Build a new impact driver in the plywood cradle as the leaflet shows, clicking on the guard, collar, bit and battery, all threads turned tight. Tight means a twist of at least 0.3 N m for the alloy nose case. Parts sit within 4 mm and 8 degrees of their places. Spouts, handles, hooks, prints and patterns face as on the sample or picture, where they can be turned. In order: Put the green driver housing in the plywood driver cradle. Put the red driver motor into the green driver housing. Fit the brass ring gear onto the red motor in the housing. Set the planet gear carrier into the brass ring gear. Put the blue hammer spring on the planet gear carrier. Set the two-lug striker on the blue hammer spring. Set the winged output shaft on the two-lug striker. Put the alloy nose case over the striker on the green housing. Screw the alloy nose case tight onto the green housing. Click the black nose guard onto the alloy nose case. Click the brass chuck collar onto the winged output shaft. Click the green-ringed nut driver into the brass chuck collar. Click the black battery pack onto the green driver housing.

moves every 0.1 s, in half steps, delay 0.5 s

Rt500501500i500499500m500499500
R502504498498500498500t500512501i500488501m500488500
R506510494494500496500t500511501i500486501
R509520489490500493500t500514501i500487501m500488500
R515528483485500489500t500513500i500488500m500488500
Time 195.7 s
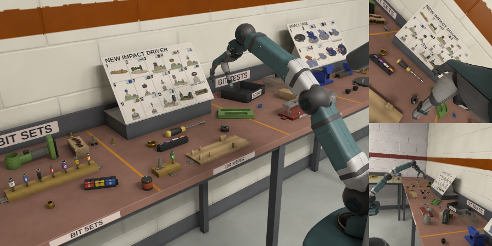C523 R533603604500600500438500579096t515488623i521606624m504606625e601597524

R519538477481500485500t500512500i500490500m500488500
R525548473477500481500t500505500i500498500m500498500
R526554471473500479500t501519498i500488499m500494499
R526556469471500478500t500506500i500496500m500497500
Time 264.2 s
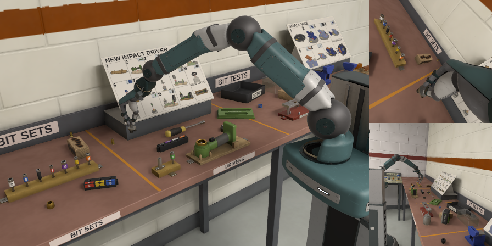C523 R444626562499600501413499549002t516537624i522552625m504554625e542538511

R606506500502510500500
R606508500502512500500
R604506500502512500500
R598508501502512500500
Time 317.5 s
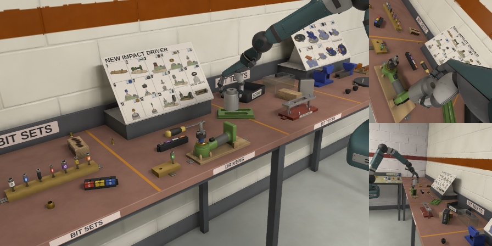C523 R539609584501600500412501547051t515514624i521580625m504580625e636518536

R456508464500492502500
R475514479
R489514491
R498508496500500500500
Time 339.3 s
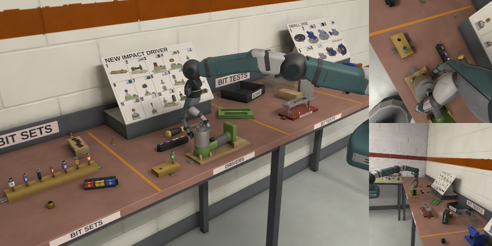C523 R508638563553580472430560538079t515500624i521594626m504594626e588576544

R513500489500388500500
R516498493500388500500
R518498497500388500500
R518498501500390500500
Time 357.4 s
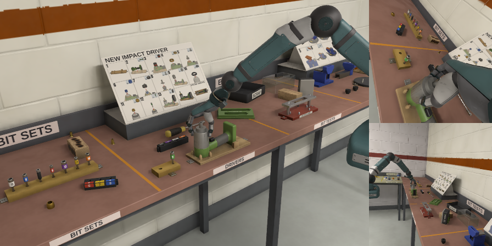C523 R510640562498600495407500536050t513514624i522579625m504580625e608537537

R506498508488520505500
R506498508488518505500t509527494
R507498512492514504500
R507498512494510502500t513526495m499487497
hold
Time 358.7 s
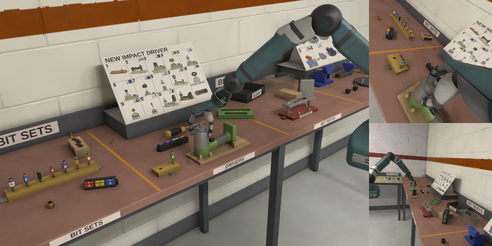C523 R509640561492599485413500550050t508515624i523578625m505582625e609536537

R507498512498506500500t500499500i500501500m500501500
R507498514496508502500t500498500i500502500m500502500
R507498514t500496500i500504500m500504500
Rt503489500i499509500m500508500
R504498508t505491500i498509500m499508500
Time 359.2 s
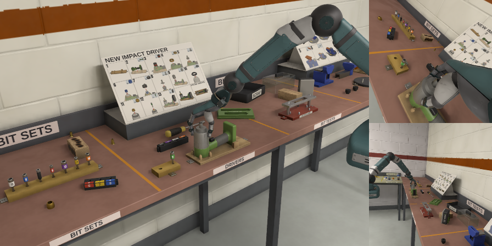C523 R509640561492599486413500549050t508515624i523578625m505581625e608536537

Rt505495500i499505499m499502500
Rt504500501i499500500m499498500
Rm500497500
Rt502501500
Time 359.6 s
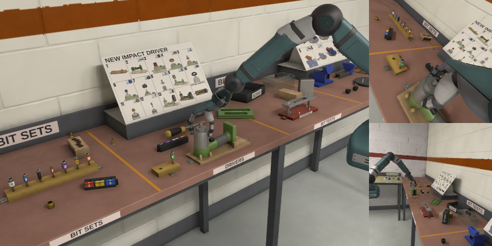C523 R510640562490598485414500551057t508512624i523583626m505585625e609536537

hold
hold
hold
hold
hold
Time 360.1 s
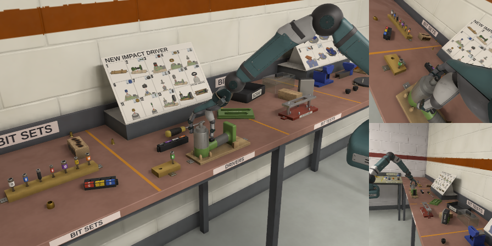C523 R510640563490598484415500552068t514505625i521588626m504589625e609536538

R500500498
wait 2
R500498500
R500490500
R500480500
R500464500
R500448498t500501500i500501500
R503432488502496498500t501506501i500499500m500498500
R505426474504490498500t500501500
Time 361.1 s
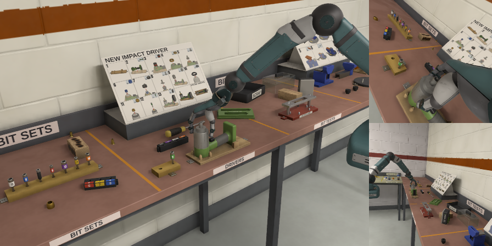C523 R510639563490598484415500552068t515506624i521588626m504588625e609536538

R507444448506482498500t500505500i500498500
R512470423508474496500t500498500
R513490411510470495500
R511496409510470497500
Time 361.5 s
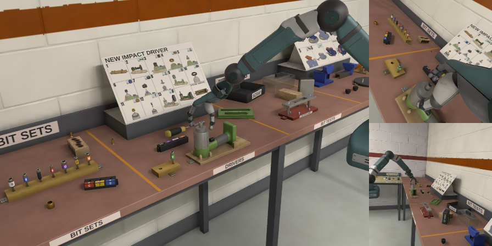C523 R510630562490598484414500552067t515506624i521588626m504588625e612532536

R513500409510470497500
R513500409510470495500
R512500419508474496500
R508500433508478498500
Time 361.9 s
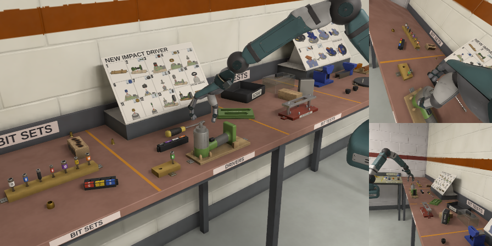C523 R513620550495599489407499538063t515509624i521587626m504587625e618526531

R507500450506482500500
R506500464504488500500
R503500480
hold
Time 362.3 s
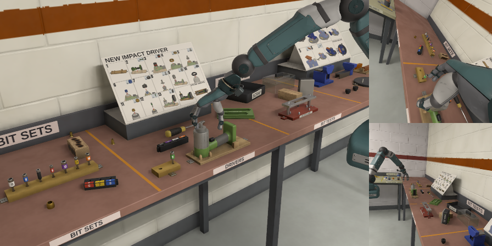C523 R516620531499600496401500516064t515507625i521586626m504587625e621524525

hold
hold
B500500498
B500500492
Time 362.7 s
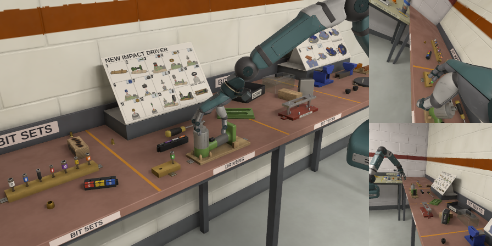C523 R517620521500600500400500504064t515507625i521586626m504587625e622523521

B500500482
B500500472
R500500502 B500500463
R500500502 B500500455
B500500448
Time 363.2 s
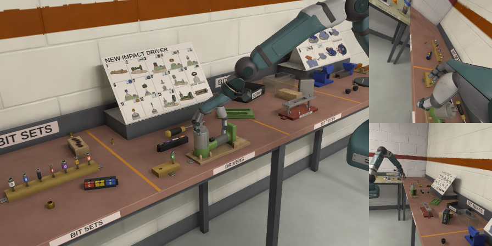C523 R517620521500600500400500504064t515507625i521586626m504587625e622523521

R502500502 B500500442
B500500436
R500498502 B500500430
B500500426
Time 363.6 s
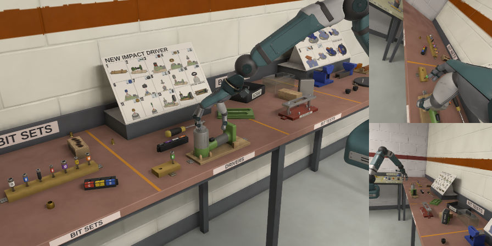C523 R519620534500600500401500512064t515507625i521586626m504587625e623523525

B500500422
R502500500 B500500421
B500500420
B500500420
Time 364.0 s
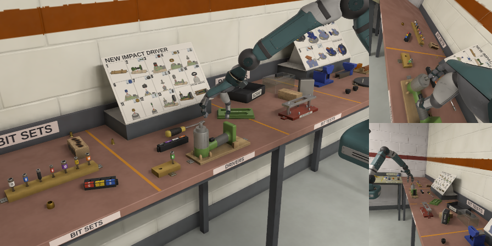C523 R526620562500600500404500529064t515507625i521586626m504587625e627523535

B500500421
B500500424
B500500427
B500500431
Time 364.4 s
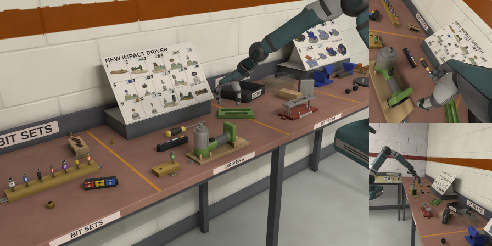C523 R542620596500600500414500551064t515507625i521586626m504587625e635523546

B500500437
B500500444
R500500500 B500500451
B500500458
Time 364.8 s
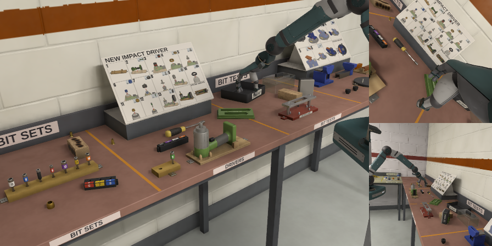C523 R567620626500600500429500570064t515507625i521586626m504587625e645523555

R500500500 B500500467
B500500476
R500500498 B500500486
R498500498 B500500494
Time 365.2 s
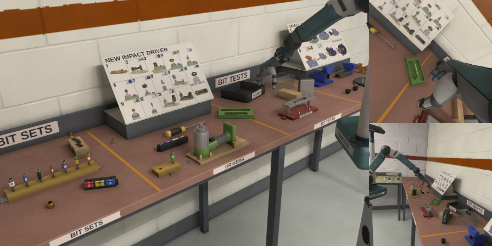C523 R592620646500600500444500583064t515507625i521586626m504587625e654523561

hold
hold
hold
B502500500
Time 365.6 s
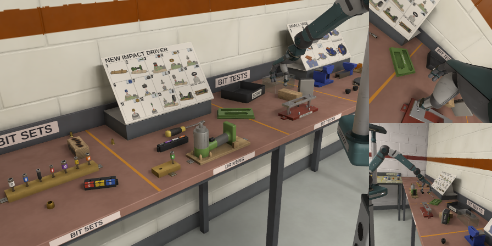C523 R607620654500600500453500588064t515507625i521586626m504587625e660523563

B509500498
B518500497
B528500495
B537500494
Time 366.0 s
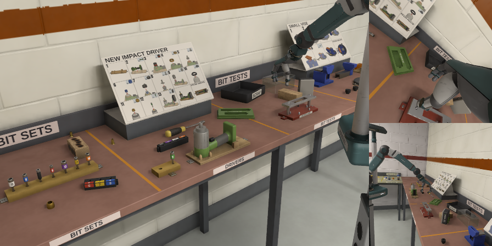C523 R608620655500600500454500589064t515507625i521586626m504587625e661523563

B545500493
B551500492
B557499490
B562499489
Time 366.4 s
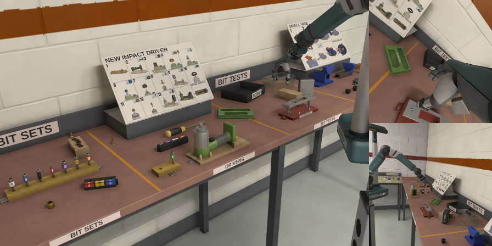C523 R610620660500600500454500589064t515507625i521586626m504587625e662523567

B566499490
B567499491
B568499490
B567499490
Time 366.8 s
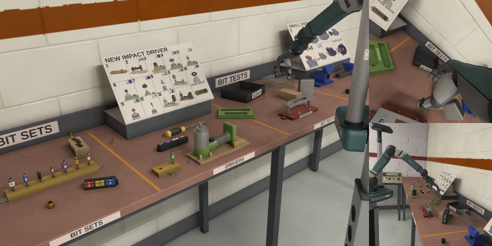C523 R618620682500600500456500590064t515507625i521586626m504587625e667523586

R500500500 B565499490
B562500491
B557500492
B551500491
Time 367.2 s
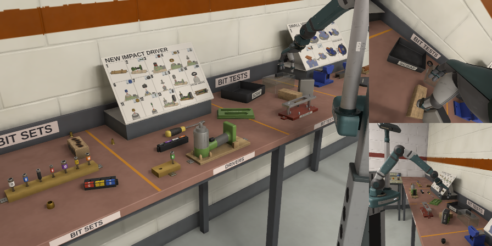C523 R631620712500600500459500591064t515507625i521586626m504587625e676523614

B544500492
B536500494
B528500495
B518500496
